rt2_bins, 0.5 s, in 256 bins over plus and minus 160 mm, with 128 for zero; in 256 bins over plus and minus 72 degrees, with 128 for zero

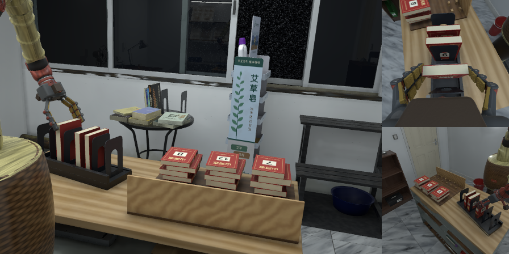R 653 91 189, -17 -54 -82, -95 30 0, 112. Base. Camera -595 -602 588, 95 15 -27, 17 -98 5

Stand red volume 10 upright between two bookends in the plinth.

0 127 127 115 128 128 128 57 128 128 128
